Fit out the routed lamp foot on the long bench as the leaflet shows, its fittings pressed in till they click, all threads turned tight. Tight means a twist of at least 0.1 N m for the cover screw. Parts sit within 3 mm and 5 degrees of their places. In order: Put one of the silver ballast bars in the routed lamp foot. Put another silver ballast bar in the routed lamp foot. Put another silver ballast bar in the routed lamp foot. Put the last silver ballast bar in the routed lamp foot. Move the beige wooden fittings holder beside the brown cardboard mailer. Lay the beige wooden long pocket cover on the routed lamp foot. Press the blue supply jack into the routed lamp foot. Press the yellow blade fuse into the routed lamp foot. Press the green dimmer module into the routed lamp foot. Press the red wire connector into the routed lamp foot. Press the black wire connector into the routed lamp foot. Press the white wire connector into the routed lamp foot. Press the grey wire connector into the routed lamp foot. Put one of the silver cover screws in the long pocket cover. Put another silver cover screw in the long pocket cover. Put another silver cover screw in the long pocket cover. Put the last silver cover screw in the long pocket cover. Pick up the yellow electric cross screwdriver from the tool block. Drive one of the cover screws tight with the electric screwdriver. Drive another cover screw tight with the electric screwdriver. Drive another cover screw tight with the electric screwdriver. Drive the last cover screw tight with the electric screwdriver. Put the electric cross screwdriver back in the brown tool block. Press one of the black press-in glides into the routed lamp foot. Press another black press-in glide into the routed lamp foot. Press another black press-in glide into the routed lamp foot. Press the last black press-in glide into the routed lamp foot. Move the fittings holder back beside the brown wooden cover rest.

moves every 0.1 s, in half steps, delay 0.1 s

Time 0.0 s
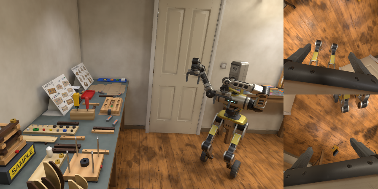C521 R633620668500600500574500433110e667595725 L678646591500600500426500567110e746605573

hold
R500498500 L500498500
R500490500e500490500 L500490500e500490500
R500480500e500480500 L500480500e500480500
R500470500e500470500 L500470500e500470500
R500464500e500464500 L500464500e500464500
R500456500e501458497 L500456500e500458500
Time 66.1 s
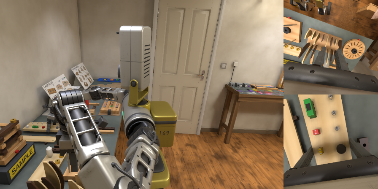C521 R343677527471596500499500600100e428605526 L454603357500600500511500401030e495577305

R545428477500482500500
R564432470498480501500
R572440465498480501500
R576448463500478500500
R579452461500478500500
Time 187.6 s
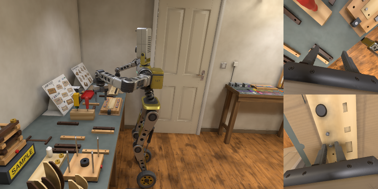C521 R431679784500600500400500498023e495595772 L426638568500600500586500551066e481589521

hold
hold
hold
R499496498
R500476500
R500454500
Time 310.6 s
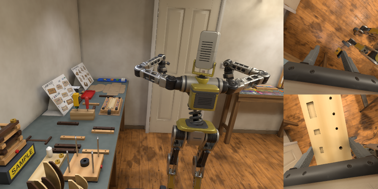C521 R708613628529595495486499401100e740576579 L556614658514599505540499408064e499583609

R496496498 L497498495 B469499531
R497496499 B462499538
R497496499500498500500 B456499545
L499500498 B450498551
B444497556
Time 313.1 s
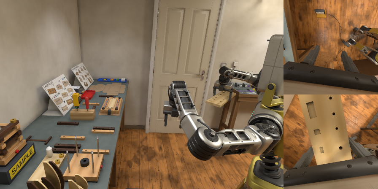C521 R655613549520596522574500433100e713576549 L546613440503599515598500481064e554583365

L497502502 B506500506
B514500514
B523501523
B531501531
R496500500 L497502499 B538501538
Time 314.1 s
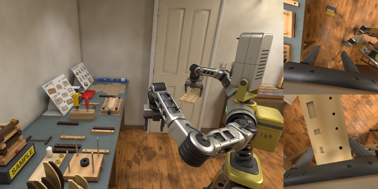C521 R592613561514596526589500455100e649576576 L515613427499599515600500507064e543583357

B568504568
B570505570
B571505571
L501500497 B571505572
B570504571
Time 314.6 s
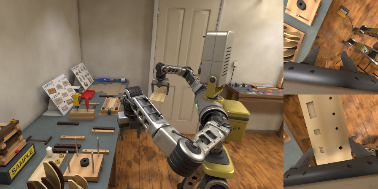C521 R534613557507596529597499477100e593576585 L490613409496599514595500530064e535583349

B569504569
B567504567
R502496499501500502500 B563504564
R502496499 B559504559
B554503554
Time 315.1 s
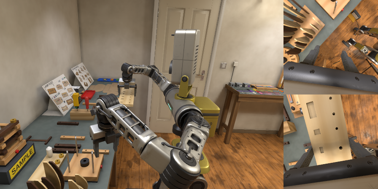C521 R475613539500595530600500502100e524576580 L469614384493599513585499553064e528583336

B548502548
L501500502 B541501542
B534501535
B527501528
B520501519
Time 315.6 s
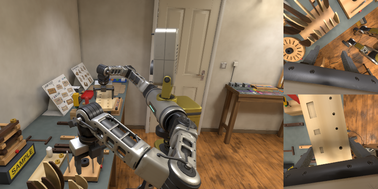C521 R438613518494595529598500519100e474576564 L459614364490599512574499567064e525583326

R504498502 B512500511
L501498502
B500500501
R503496501 B500500501
B502500503
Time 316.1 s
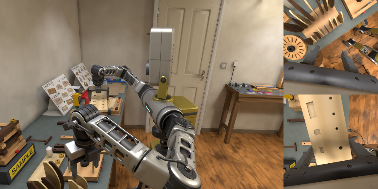C521 R435613515494596529598500521100e469576562 L459613362490599511573499568064e525583325

B504500504
B505500504
L500500500 B506500505
B507500506
B507500507
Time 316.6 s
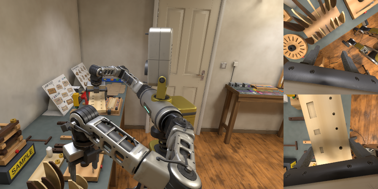C521 R431613512493596529597500523100e465576560 L458613360490599511572500570064e525583324

B507500508
B508500508
B509500509
B509500509
B510500510
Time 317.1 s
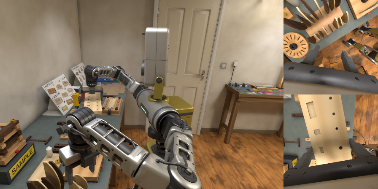C521 R425613508492595529597500526100e457576556 L456614356490599511569499572064e524583323

B510500510
B510500510
B511500510
B511500511
B511500511
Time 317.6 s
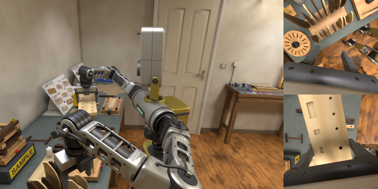C521 R417613501491595528595500530100e448576551 L455613351489599510567499575064e524583321

B511500511
B511500511
B510500511
B510500510
B510501510
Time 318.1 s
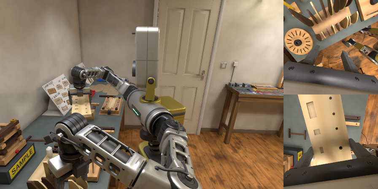C521 R410613495490595528594500534100e438576546 L453613346489599510563499577064e524583318

B509501509
B509500509
B508500508
B508500508
B507500507
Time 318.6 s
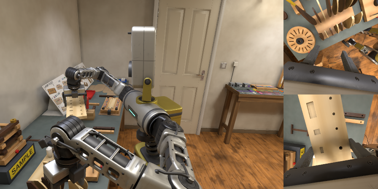C521 R404613489489596528593500537100e431576541 L452613342488599510561499579064e524583316

B506500506
B505500505
B505500505
B504500504
B503500503
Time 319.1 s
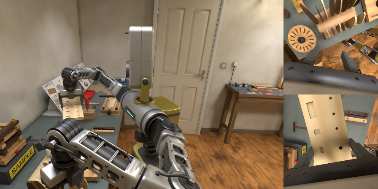C521 R401613486489595527592500538100e426576538 L452613340488599509559499581064e524583315

hold
B501500501
hold
hold
hold
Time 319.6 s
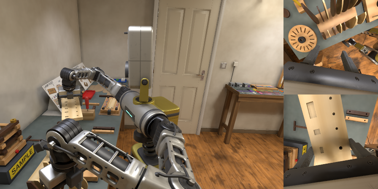C521 R400613485488595527592500539100e426576538 L452613339488599509559499581064e524583315

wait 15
R498500501500498500500
R484512512500492500500
R468528524500482500500
R450546537500472500500
R437558546501464502500
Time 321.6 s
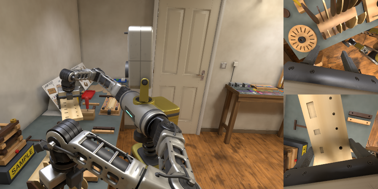C521 R397616487487596526589500545100e427579540 L452613339488599509559499581064e524583315

R433562551501462502500
R431562552501462502500
R431564552501462502500
R430564550501462502500
R431562549501462502500
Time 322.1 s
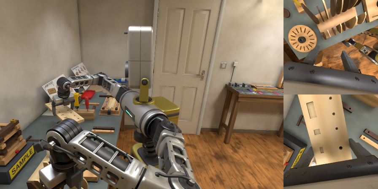C521 R377635502478596519565500576100e434589548 L452613339488599509559499581064e524583315

R431560549501460502500
R431562549501460502500
R431562549501462502500
R431562549501462502500
R433564548499462503500
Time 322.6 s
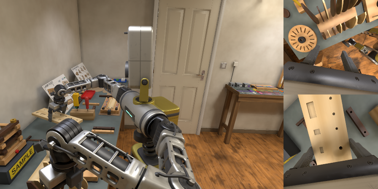C521 R358653515472595511534499594100e434592548 L452613339488599509559499581064e524583315

R436568544499460503500e473502475
R442570540501462502500e464504468
R456560527499470503500e468508470
R474546516499478503500
R487522506
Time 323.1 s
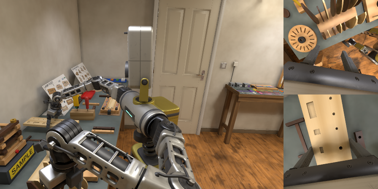C521 R345670525470595501504500600100e427593542 L452614339488599509559499581064e524583315

R496506500
hold
hold
R502516499
R500536500499500498500
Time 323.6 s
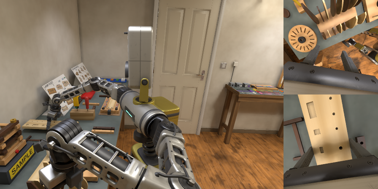C521 R343673526469595500499500600100e426594541 L452613339488599509559499581064e524583315

R501540502
R500530500
R500522500
R500516500
R500510500
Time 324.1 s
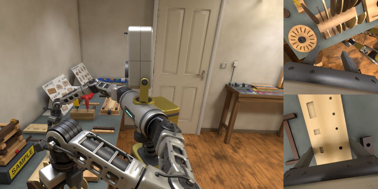C521 R343683526470595499499500600100e423598537 L452613339488599509559499581064e524583315

R502506499
R500502500
hold
hold
R500498500
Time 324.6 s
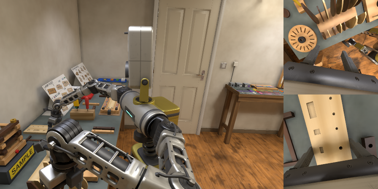C521 R343684526470595499499500600100e423598537 L452613339488599509559499581064e524583315

hold
hold
hold
R500500500500500500510
hold
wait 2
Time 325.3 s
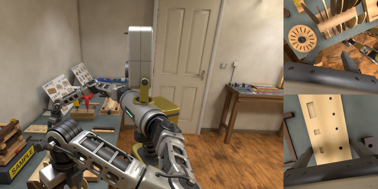C521 R343684526470595500499500600110e423598537 L452613339488599509559499581064e524583315

R500500500
R500482500
R500460500
R500430500
R503408501
R519410493
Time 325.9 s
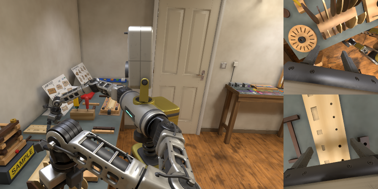C521 R343673526470595499499500600110e426594541 L452613339488599509559499581064e524583315

R543428486
R562446479
R573460474
R578468474
R579472473
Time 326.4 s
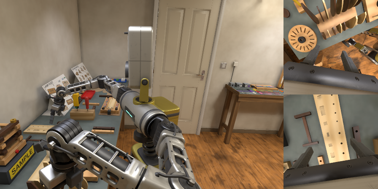C521 R355657522470595500499500600110e437593550 L452613339488599509559499581064e524583315

R567478475
R550486481
R529494489
hold
R502500499
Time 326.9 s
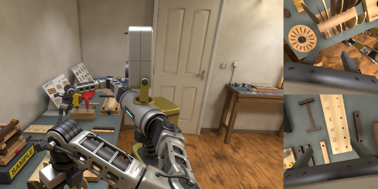C521 R371652517470595500499500600110e448596556 L452613339488599509559499581064e524583315

hold
hold
hold
hold
hold
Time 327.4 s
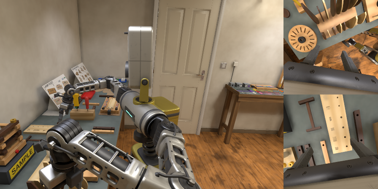C521 R371652517470595500499500600110e448596556 L452613339488599509559499581064e524583315

hold
hold
hold
hold
hold
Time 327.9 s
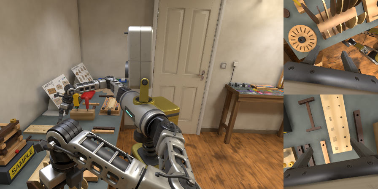C521 R371652517470595500499500600110e448596556 L452613339488599509559499581064e524583315

done
